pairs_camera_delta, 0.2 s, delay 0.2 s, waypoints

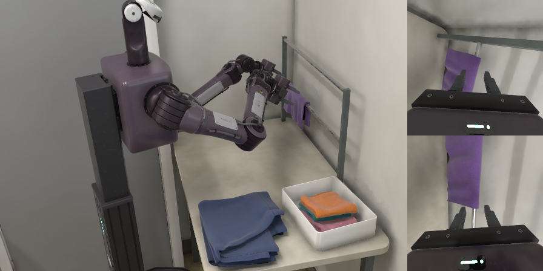R 375 -160 1978, 79 28 54, 45 -87 -20, 43. L 342 -251 2154, 79 29 54, 45 -87 -20, 43. Base. Camera 1081, -7 -88 -47

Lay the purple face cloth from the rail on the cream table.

R: position x=+30 y=+12 z=+22 | L: position x=+30 y=+11 z=+22 rotation rx=+0.7 ry=-0.6 rz=+0.2 | base forward=+1 left=+1 turn_left=+0.0
